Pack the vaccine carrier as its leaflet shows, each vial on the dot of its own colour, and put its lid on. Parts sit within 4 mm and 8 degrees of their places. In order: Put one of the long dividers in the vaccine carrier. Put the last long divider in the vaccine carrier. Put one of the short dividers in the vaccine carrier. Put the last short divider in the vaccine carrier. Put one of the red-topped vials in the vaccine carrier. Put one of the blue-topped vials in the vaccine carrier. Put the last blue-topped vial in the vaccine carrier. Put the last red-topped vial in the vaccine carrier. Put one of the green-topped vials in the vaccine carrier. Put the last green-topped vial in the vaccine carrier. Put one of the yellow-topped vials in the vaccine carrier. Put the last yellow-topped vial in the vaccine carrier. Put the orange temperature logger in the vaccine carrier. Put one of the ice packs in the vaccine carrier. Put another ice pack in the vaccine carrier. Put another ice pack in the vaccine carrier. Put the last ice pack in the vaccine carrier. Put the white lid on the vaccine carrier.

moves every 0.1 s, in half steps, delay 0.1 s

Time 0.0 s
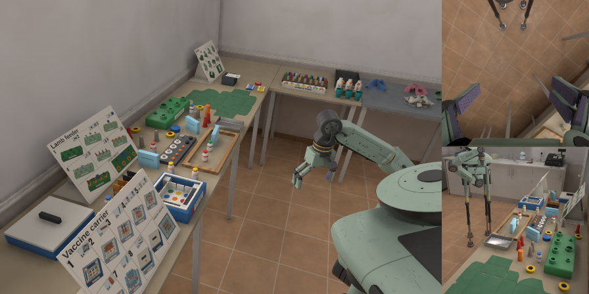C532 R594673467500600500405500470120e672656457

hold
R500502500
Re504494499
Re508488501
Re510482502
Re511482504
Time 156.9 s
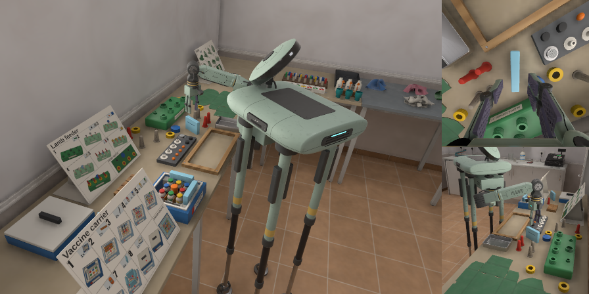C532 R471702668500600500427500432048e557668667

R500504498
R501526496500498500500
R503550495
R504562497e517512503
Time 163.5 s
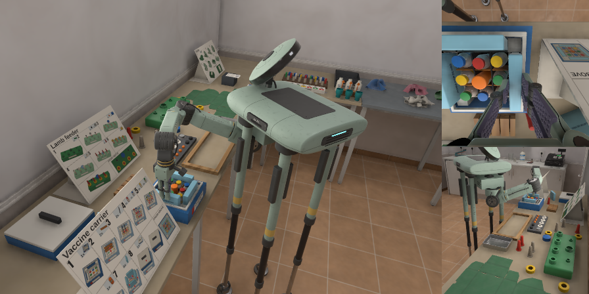C532 R459713489500600500469500405023e466666578

R500500500500500500507
hold
R500500500
R500494500
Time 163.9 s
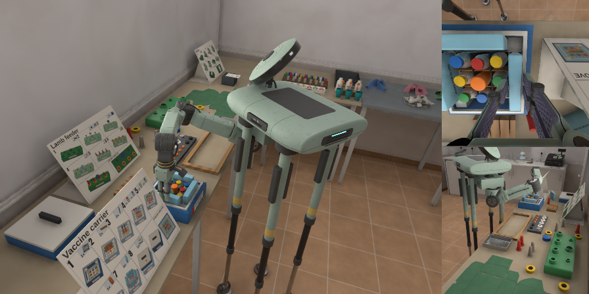C532 R459714489500600500469500405030e466666578

R500464502
R500436512500504500518
R498438549500518500500
R492458589500532500500
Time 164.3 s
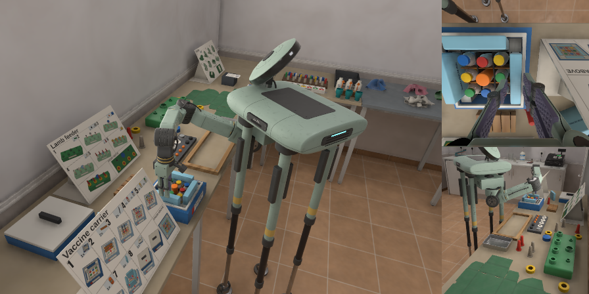C532 R459705491500600500467500406034e468661581

R487482617500540500500
R488496623500544500500
R491500626502546500500
R491500626502544498500
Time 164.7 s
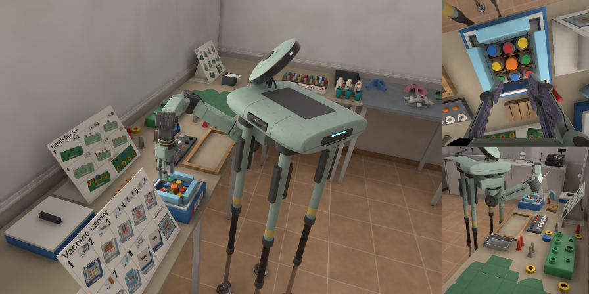C532 R456701515499600499441499419048e472658605

R490500629502544498500
R489502627502544498500
R489502625502544500500
R489500625502546500500
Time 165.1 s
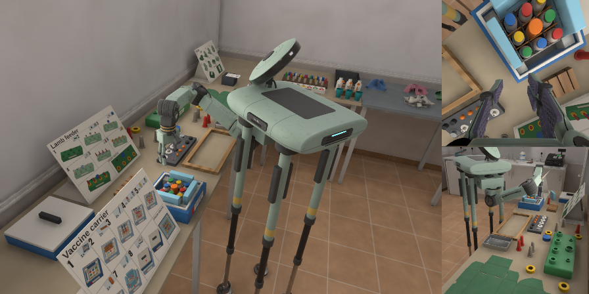C532 R454701541500600500419500442048e483658628

R491500624502544500500
R489500627500546498500
R489502625500544498500
R489502627502544500500
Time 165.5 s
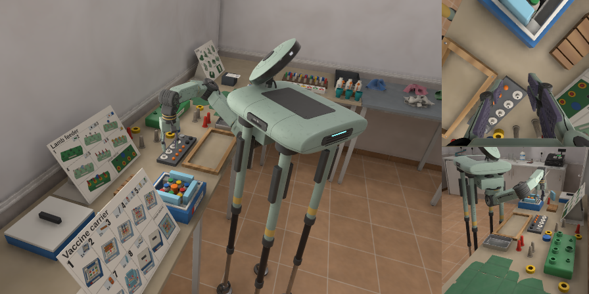C532 R452701567500600499404500472048e498660646

R491500624502544500500
R489500625502544500500
R488500623502544500500
R489500625502544500500
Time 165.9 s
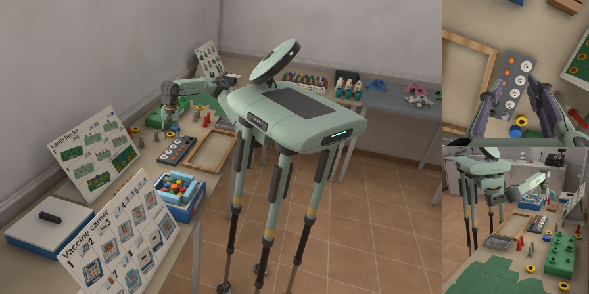C532 R449701594500600500400500503048e513662657

R490500622502542500500
R491500616502540500500
R493500593500534500500
R495500564500524502500
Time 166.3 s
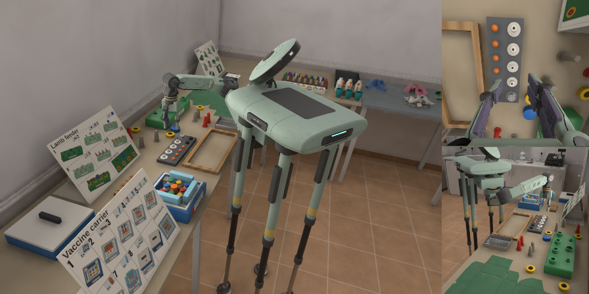C532 R447701618501600500406501533048e524663662

R497500535502512502500
R498500511502504500500
hold
hold
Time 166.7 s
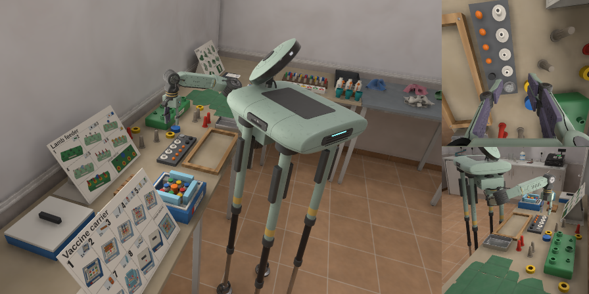C532 R446701625500600500409500541048e525663662

B499501500
B492505500
B479512500
B466520500
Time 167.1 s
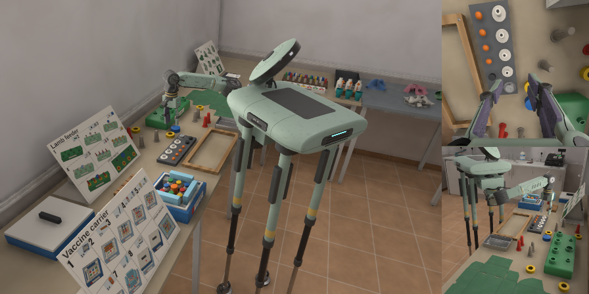C532 R446702623500600500409500541048e525663658

B460523500
B462522500
B473516500
B489507501
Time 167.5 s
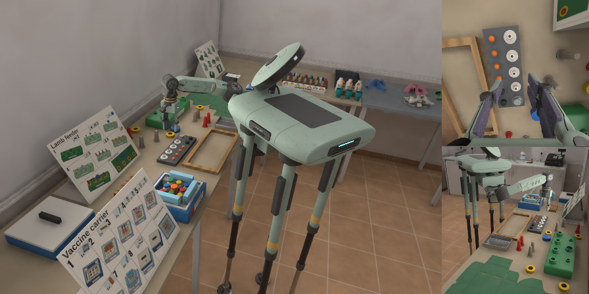C532 R447701603500600500409500541048e526663640

B498504506
B498508514
B494515524
B490522533
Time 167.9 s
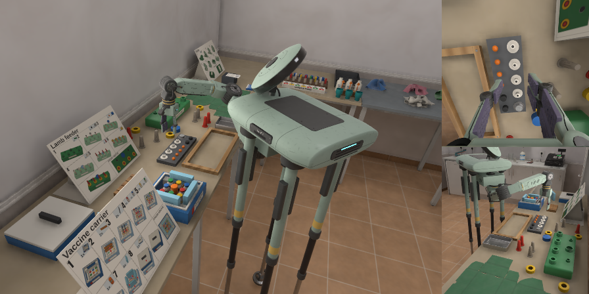C532 R444702598500600500408500538048e520663635

B488527541
B485532548
B483536555
B481539559
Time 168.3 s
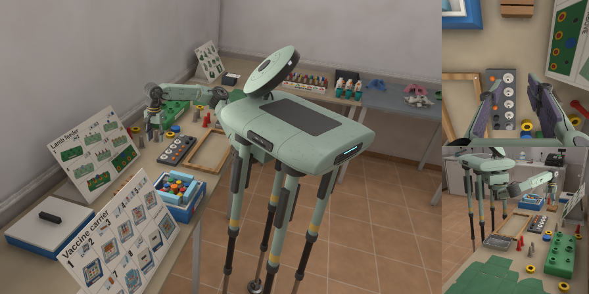C532 R427701568500600500404500526048e496663613

B480541563
B480541563
B480541564
B480541564
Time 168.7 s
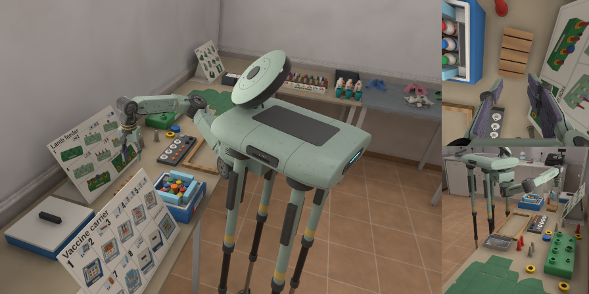C532 R411701522500600500400500508048e470663579

B481539561
B483535555
B485532549
B487528543
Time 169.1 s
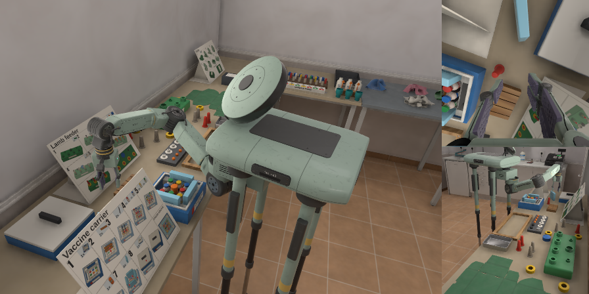C532 R403701477500600500400500491048e452663544

B490523534
B493517527
B496511517
B498505508
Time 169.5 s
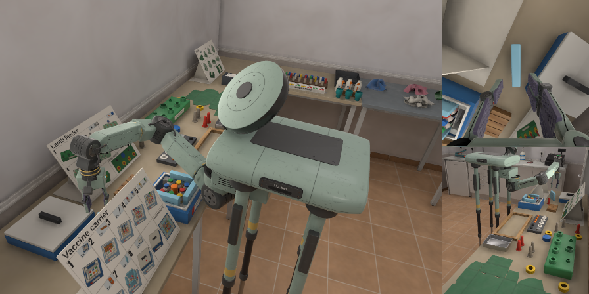C532 R402701451500600501402500482048e445663526

hold
hold
hold
hold
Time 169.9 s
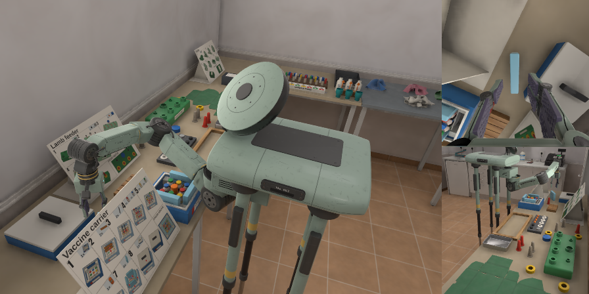C532 R402701450500600500402500481048e445663526

R502526501
R504552502
R502564501
R502560501
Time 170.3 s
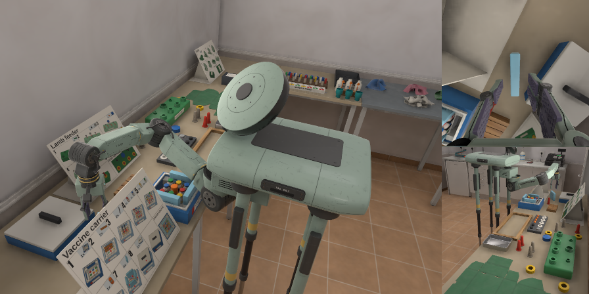C532 R402708450500600500402500481048e445667527

R502546501
R502534501500500500468
R500516500
R500506500
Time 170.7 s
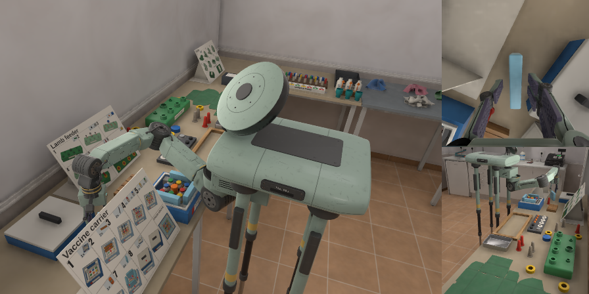C532 R403717450500600500402500481047e444670529

hold
hold
hold
hold
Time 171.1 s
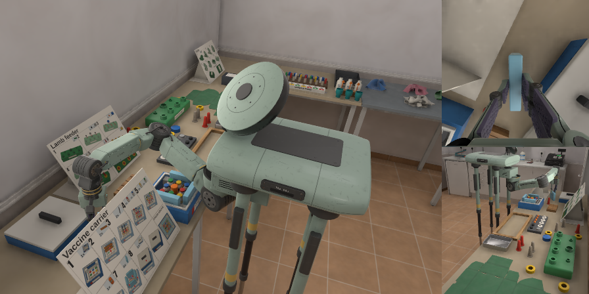C532 R403717450500600500402500481023e444671529

hold
R500494500
R500464500500500500490
R500430500
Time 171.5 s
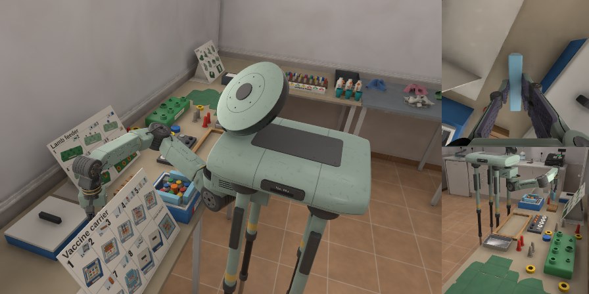C532 R402713450500600500402500481023e445669528

R501406503
R503400508
R510406533500506500500
R519420561500512500500
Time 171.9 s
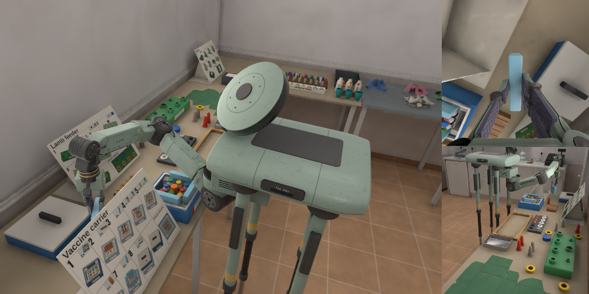C532 R403695453500600500402500482023e448660527

R528446591500518500500
R535470609500522500500
R545490613500522500500
R556498612501524498500
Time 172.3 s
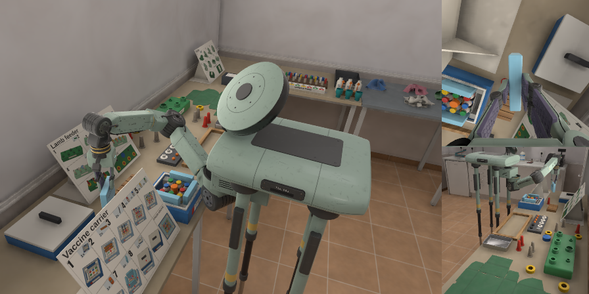C532 R410687474499600499400499497023e463660541

R570500605501524498500
R580500596501524498500e621494557
R592500590501524498500e634490547
R596498585501524498500e627506540
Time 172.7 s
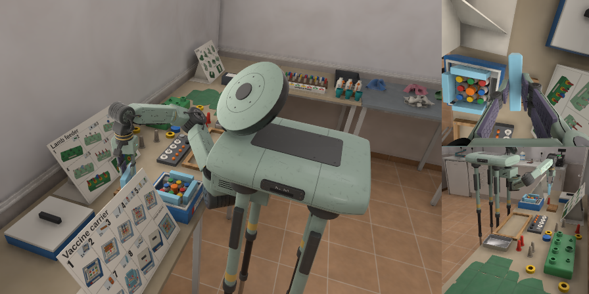C532 R427687495499600500401499514023e487660553

R594500580501522498500e634504528
R587502575501520498500e633500514
R567512557501516498500e603508508
R543520536501510498500e569506502
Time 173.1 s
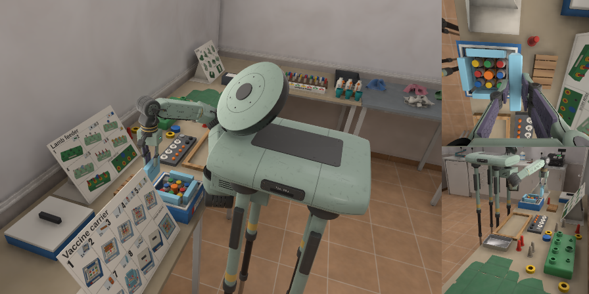C532 R444688510499600500404499529023e513662558

R519516517501506498500e538500499
Re513498499
R500500500500500500500
hold
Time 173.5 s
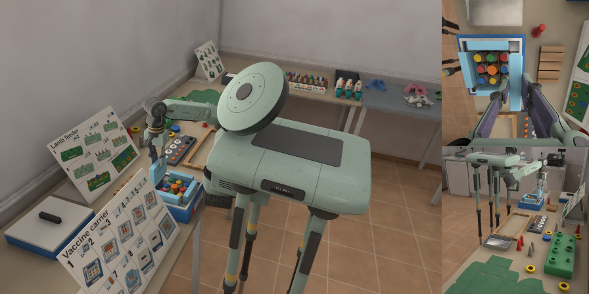C532 R447691513500600500405500531023e517662558

R500502500
R501516498
R501532498
R500540500
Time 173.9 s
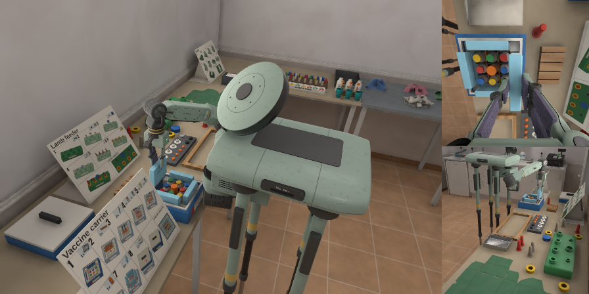C532 R447694512500600500405500531023e518664559

R500540500
R500540500
R500542500500498500500
R500548500e513510501
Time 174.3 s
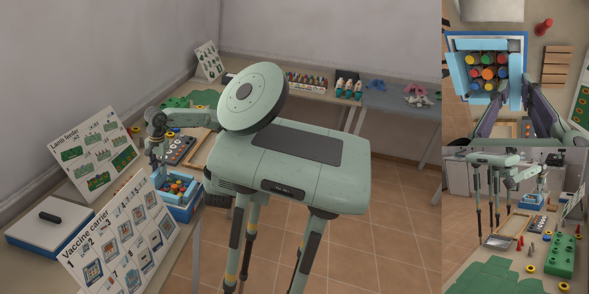C532 R447703512500600500405500530023e518669560

R501556498e525490493
R500548500e522488494
R500534500
R500518500
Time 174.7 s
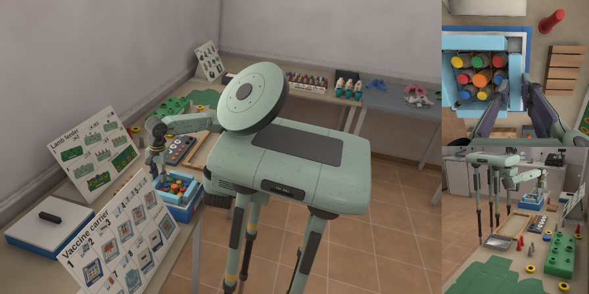C532 R447713512500600500405500530023e522668560

R500506500500500500510
R502502501500500500507
hold
R500500500
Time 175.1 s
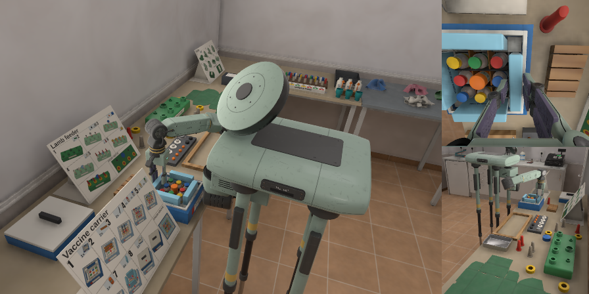C532 R447714512500600500405500530030e522669560

R498492499
R499464497500502500500
R492436494500506500516
R462430477500518500500
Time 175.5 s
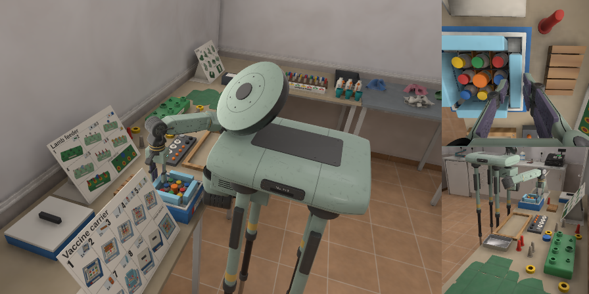C532 R446707512500600500405500532031e521665559

R431448459500534500500
R408472445500544500500e391454479
R396488437500550500500e366486483
R393498436500552500500e356510481
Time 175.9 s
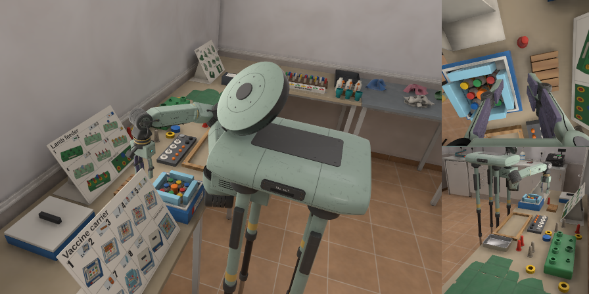C532 R429699501500600500418500557046e500656554

R389500434500554500500e363506469
R393502434499554502500e373508460
R393502434501554503500e384504450
R391502435501554503500e387512444
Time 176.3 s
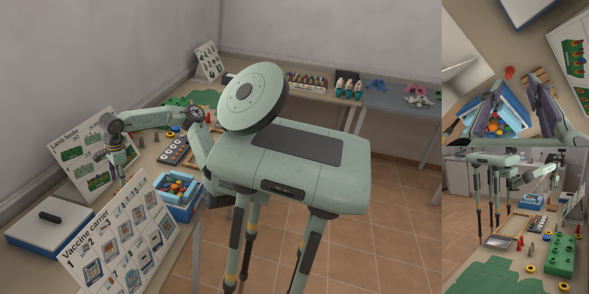C532 R407699487501600500446500584046e472657546

R391502435501554503500e396506433
R393504436499554502500
R393502436499552502500
R390500432501554503500
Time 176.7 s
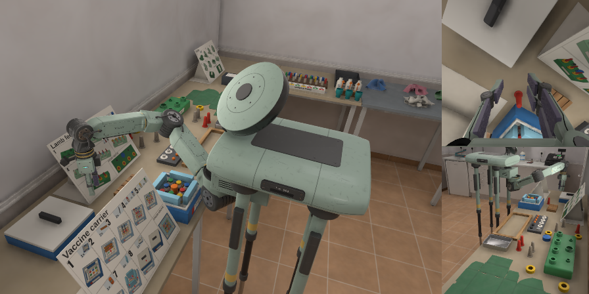C532 R384699473501600500482501598046e452657529

R393502436501554503500
R393502436501552503500
R401506442501548503500
R424516454501538503500
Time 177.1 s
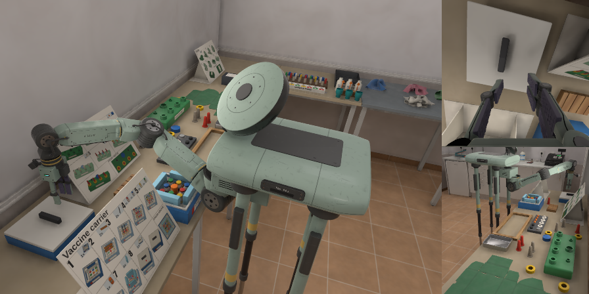C532 R363699460502600500519500598046e437658506

R447522471501526503500
R474518489501512503500
hold
hold
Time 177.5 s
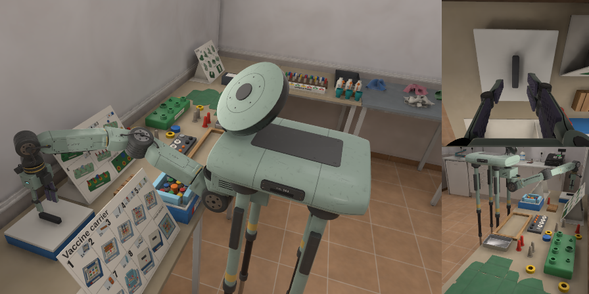C532 R356702456501600500530499595046e433661499

R499500502499500502500
hold
R500506500
R500530500
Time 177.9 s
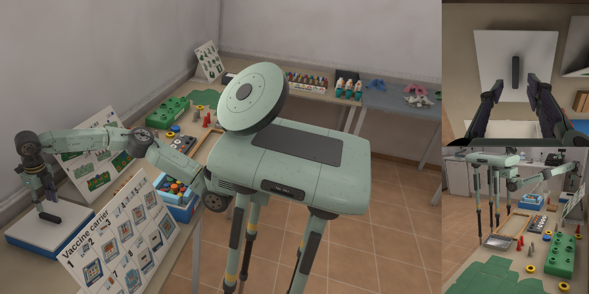C532 R356703456500600500530500595046e433661499

R497558501500502500500
R497572503
R497566501
R500552500
